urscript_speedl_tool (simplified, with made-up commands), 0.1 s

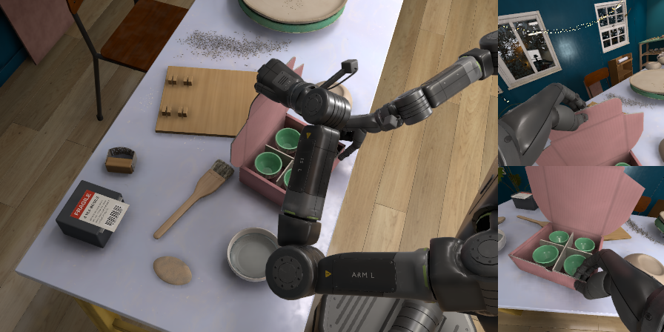R 273 1048 736, -28 87 -40, -82 0 57, 0, tips 15 40 124, 23 56 125, 6 56 125, -10 41 58, -22 41 52. L 87 817 769, -7 83 56, 75 42 -52, 0, tips 16 -42 124, 24 -55 125, 6 -52 126, -9 -40 59, -21 -40 53. Base. Camera 1114, 3 83 55, 100 -4 0

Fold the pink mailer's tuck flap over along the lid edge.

right: speedl(in_tool([0.000, 0.000, 0.000, 0.00, 0.00, 0.00]), a=5)
right: rq_move(254)
right: set_thumb([0.000, -0.011, 0.001])
right: set_index([0.000, 0.000, 0.000])
right: set_middle([0.002, 0.010, 0.010])
right: set_ring([0.000, 0.000, 0.000])
right: set_little([0.004, -0.004, 0.010])
left: speedl(in_tool([0.001, 0.030, -0.003, 0.69, 0.01, 0.31]), a=5)
left: rq_move(255)
left: set_thumb([0.000, 0.000, 0.000])
left: set_index([-0.004, 0.015, -0.011])
left: set_middle([0.000, 0.000, 0.000])
left: set_ring([0.000, 0.000, 0.000])
left: set_little([-0.003, -0.009, -0.018])
set_base([0.000, 0.000, 0.00])
